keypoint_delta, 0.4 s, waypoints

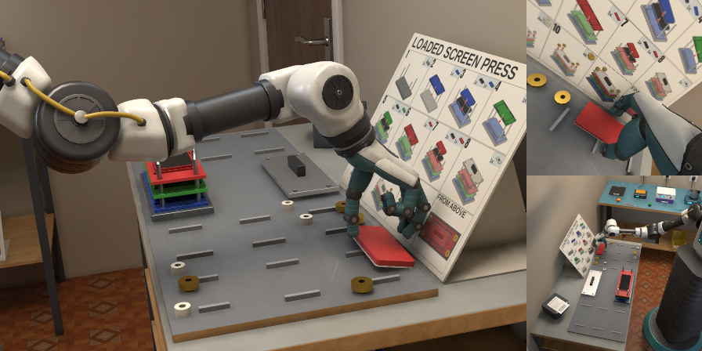R 137 417 984, -12 99 -3, 96 13 23, 61, tips 15 9 125, 24 85 125, 6 85 125, -10 40 66, -21 39 60. Base. Camera 1327, -2 32 95, 100 7 0

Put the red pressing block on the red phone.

R502514496491498502501502498t500498500i500503500m500503500r500500499l500500500 B500499500
